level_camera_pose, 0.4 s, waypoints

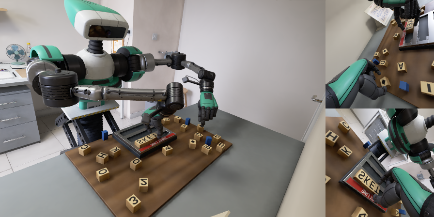R 5 368 590, 19 96 21, -73 0 69, 21, tips 14 22 124, 15 70 125, 7 45 63, -10 42 56, -22 42 51. L 216 375 732, 0 100 -8, -1 8 100, 23, tips 15 -20 124, 15 -74 125, 6 -43 74, -10 -40 66, -22 -40 59. Base. Camera 429, 4 41 91, 99 -10 0
R501592398519596521427500569021t500500500i500500500m500500500r500500500l500500500 L554594433500600492499508600023t500500500i500500500m500500500r500500500l500500500 B500500500

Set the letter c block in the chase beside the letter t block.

R489581393515598516450494586023t500498500i500503500m500498511r500499506l501497507 Lm500499500
